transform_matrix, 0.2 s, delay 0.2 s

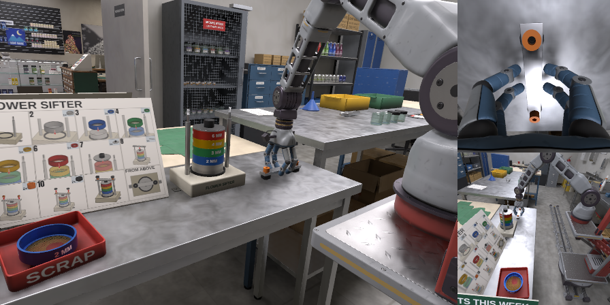R 808 -195 28, 0 0 -100, 100 1 0, 36, tips 18 -28 146, 18 24 146, -18 24 146, -18 -25 146. Base. Camera 115 541 382, 77 -57 -29, -58 -81 6
matrix: -0.013 1.000 0.002 0.808 1.000 0.013 0.001 -0.195 0.001 0.002 -1.000 0.028; gripper: 0.036; thumb: 0.018 -0.028 0.146; index: 0.018 0.024 0.146; middle: -0.018 0.024 0.146; ring: -0.018 -0.025 0.146
base: 0.000 0.000 0.000

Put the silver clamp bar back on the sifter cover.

gripper: 0.013; thumb: 0.018 -0.014 0.144; index: 0.018 0.008 0.143; middle: -0.018 0.011 0.143; ring: -0.018 -0.010 0.143
